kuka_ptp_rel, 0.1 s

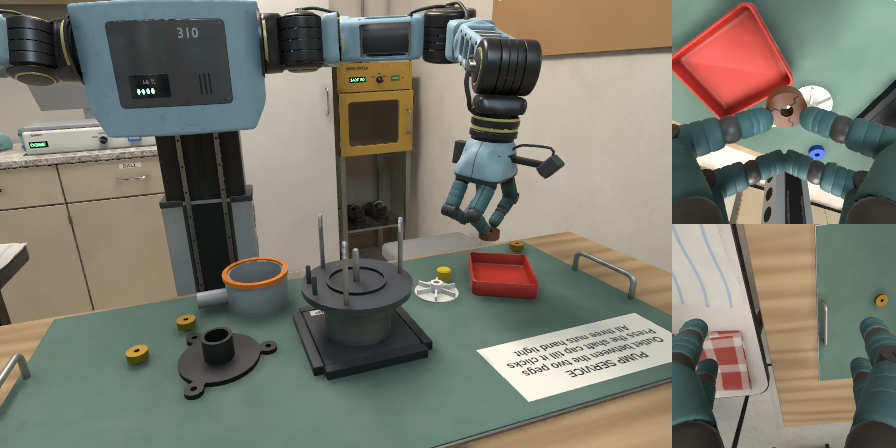R joints 111 54 -101 103 -77 93 138, 470 -233 243, 0 0 -100, 0 100 0, 112, tips 19 -66 131, 19 66 131, -19 66 131, -19 -66 131. L joints 95 79 -106 95 -85 82 -38, 430 432 102, -8 -7 -99, 60 -80 1, 16, tips 19 17 110, 19 -15 108, -19 -5 109, -19 6 109. Torso joints 743. Base. Camera 966 146 322, -93 15 -33, 17 98 -4

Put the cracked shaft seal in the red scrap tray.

L: PTP_REL {A1 -1.23, A2 0.48, A3 -0.28, A4 -1.89, A5 0.14, A6 -1.32, A7 -2.44}
L: GRIP(0.9)
